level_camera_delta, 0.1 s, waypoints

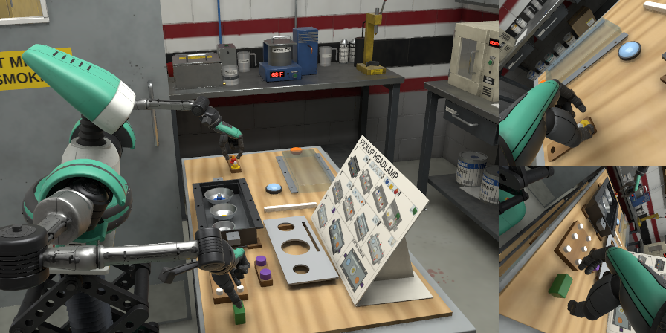R -53 687 883, 35 93 6, -16 0 99, 56, tips 15 11 124, 24 82 125, 7 82 125, -10 40 66, -21 39 60. L -84 683 1671, 1 100 0, -100 1 -10, 13, tips 15 -27 124, 15 -67 125, 7 -43 74, -10 -40 66, -21 -39 60. Base. Camera 773, -1 40 92, 100 3 0

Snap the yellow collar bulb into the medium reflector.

R500500501500501501499t500501500i500500500m500500500r500499500l501500500 L506519534501493500500t500501500i500500500m500500500r500500499l500500500 B499500500
